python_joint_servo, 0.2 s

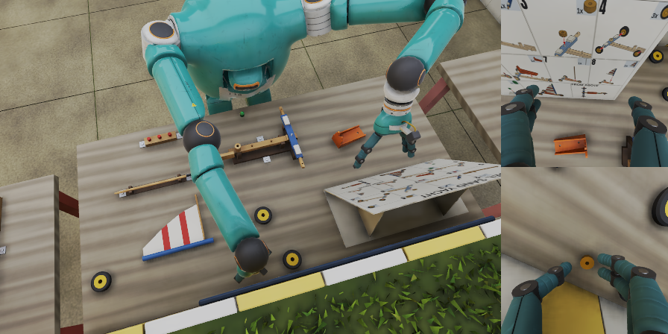R joints 116 21 -94 11 -71 86 73, 703 -140 841, 1 0 -100, -52 85 0, 38, tips 0 -28 146, 12 27 147, -12 27 147. L joints 127 89 -84 115 -90 77 -34, 543 270 1006, 42 0 -91, 0 -100 0, 126, tips 0 75 145, 12 -74 147, -12 -74 147. Torso joints 388. Base. Camera 769 -159 1715, -38 10 -92, 26 96 0
right.servo_j([2.027, 0.370, -1.644, 0.195, -1.234, 1.503, 1.268])
right.gripper.move(0.038)
right.move_thumb(0.000, -0.028, 0.146)
right.move_index(0.012, 0.027, 0.147)
right.move_middle(-0.012, 0.027, 0.147)
left.servo_j([2.214, 1.556, -1.459, 2.014, -1.565, 1.347, -0.599])
left.gripper.move(0.126)
left.move_thumb(0.000, 0.075, 0.145)
left.move_index(0.012, -0.074, 0.147)
left.move_middle(-0.012, -0.074, 0.147)
torso.move(0.388)
base.move(0.000, 0.000, 0.000)

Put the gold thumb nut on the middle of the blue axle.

right.servo_j([2.028, 0.412, -1.648, 0.290, -1.238, 1.475, 1.316])
right.move_index(0.012, 0.028, 0.147)
